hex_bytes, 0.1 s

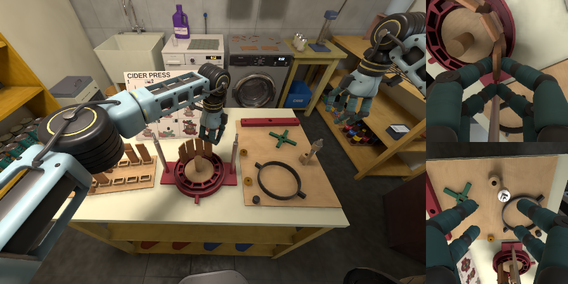R 396 323 412, -1 100 -1, -5 -1 -100, 45, tips 19 -30 131, 19 30 131, -19 30 131, -19 -30 131. L -3 427 402, -2 100 -3, 51 3 86, 2, tips 19 9 131, 19 -9 132, -19 -6 130, -19 5 130. Base. Head -6 48. Camera 1427, 0 74 67, 100 0 0

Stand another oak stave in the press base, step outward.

80080080080080080099D8008008008008008008008008008008008007FF7FE81A800800800FFF800800800800800800800800800800800800800800800800800
